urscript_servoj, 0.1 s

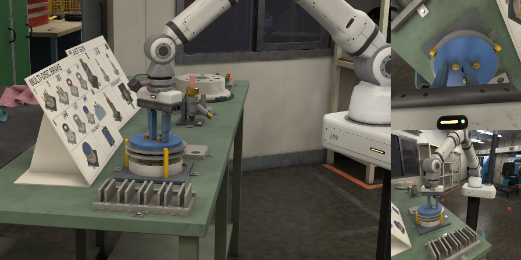R joints 17 45 85 0 50 143, 652 -185 105, 1 0 -100, 34 -94 1, 30. Torso joints 585. Base. Camera 1468 1197 545, -54 -80 -25, -83 55 2
servoj([0.3026, 0.7797, 1.4759, -0.0023, 0.8781, 2.4934])
rq_move(185)
set_torso([0.585])
set_base([0.000, 0.000, 0.0000])

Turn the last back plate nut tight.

servoj([0.3026, 0.7744, 1.4742, -0.0023, 0.8851, 2.4932])
set_base([0.000, 0.000, 0.0002])
